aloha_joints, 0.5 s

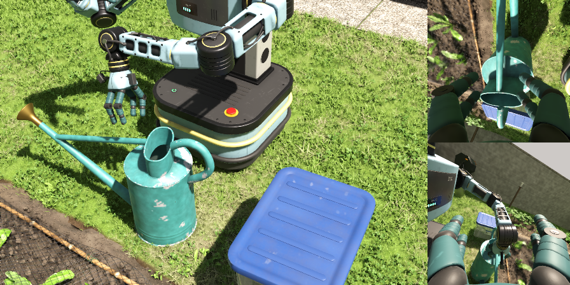R joints 9 44 28 125 135 -85 27, 338 -204 677, 5 100 -7, 90 -2 43, 112, tips 19 -66 131, 19 66 131, -19 66 131, -19 -66 131. L joints 82 0 -91 82 62 -105 84, 472 -20 394, 28 32 -90, -95 -1 -30, 66, tips 19 41 131, 19 -41 131, -19 -41 131, -19 41 131. Torso joints 160. Camera 1301 871 1310, -62 -44 -65, -56 83 -3
[1.425, -0.001, -1.582, 1.436, 1.088, -1.825, 1.460, 0.59, 0.019, 0.041, 0.131, 0.019, -0.041, 0.131, -0.019, -0.041, 0.131, -0.019, 0.041, 0.131, 0.149, 0.766, 0.493, 2.178, 2.365, -1.480, 0.468, 1.00, 0.019, -0.066, 0.131, 0.019, 0.066, 0.131, -0.019, 0.066, 0.131, -0.019, -0.066, 0.131, 0.160]

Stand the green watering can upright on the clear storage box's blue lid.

[1.365, 0.034, -1.636, 1.407, 1.031, -1.740, 1.438, 0.45, 0.019, 0.032, 0.131, 0.019, -0.033, 0.131, -0.019, -0.033, 0.131, -0.019, 0.033, 0.131, 0.148, 0.766, 0.493, 2.178, 2.364, -1.480, 0.468, 1.00, 0.019, -0.066, 0.131, 0.019, 0.066, 0.131, -0.019, 0.066, 0.131, -0.019, -0.066, 0.131, 0.160]
